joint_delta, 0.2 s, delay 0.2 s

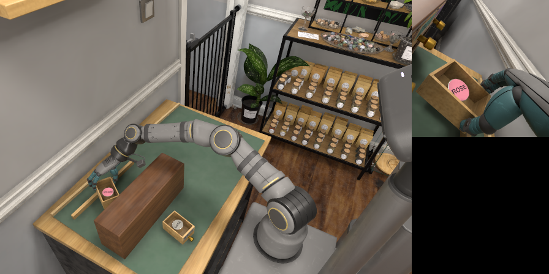R joints 27 71 50 54 -2 45 -72, 659 80 90, 10 16 -98, 51 84 18, 53, tips 13 8 105, 18 73 105, 3 74 105. Torso joints 483. Base. Camera 101 537 939, 29 -68 -68, -89 -44 7

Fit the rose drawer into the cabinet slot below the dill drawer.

R384601522254481730375485t501524497i500486499m500490498 B500500500
